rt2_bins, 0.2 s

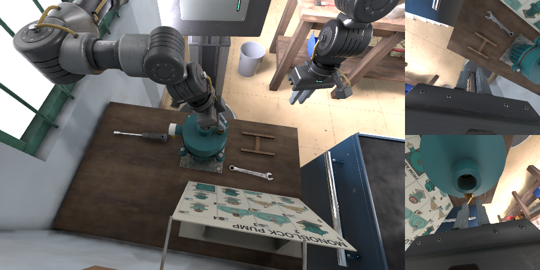R 469 26 238, -1 46 -89, -100 -3 0, 19. L 407 257 281, 0 0 -100, 12 -99 0, 18. Base. Camera 770 -37 758, -45 1 -89, -1 100 1

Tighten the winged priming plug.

0 128 128 127 107 126 178 212 128 128 128 128 128 128 213 128 128 128
